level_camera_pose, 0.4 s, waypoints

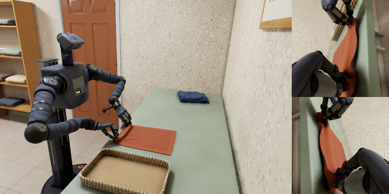R -187 656 1105, 59 79 -17, 68 -37 63, 2, tips 15 37 125, 21 54 127, 4 55 127, -12 47 122, -28 49 109. L -128 657 1300, 59 79 -17, -13 31 94, 0, tips 16 -38 125, 21 -51 126, 5 -52 125, -12 -47 122, -28 -49 109. Base. Camera 691, 1 33 95, 100 -2 0
R453664526559579483568463563002t500500500i500500500m500500500r500500500l500500500 L468664575559579483487531594000t500500500i500500500m500500500r500500500l500500500 B500500500

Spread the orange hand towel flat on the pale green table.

R456657525542590487574474561000t504535483i498477490m501488494r500501500l500501500 L471657574542590488481522596000t503467484i498520490m500509495
